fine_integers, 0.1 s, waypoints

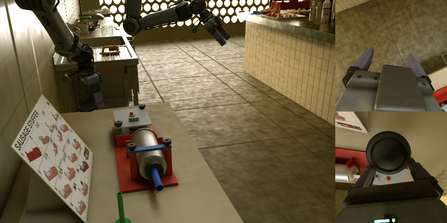R 40 -267 179, 10 10 -99, -76 65 -1, 92. L 466 275 347, 64 6 -77, -3 -99 -10, 94. Base. Camera 748 -1402 643, -31 88 -37, 95 32 -4
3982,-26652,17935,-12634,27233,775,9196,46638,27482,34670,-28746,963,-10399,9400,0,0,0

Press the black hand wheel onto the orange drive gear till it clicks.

9891,-22289,18481,-12382,27133,972,7827,46621,27505,34696,-28757,871,-10242,9400,19,-32,0
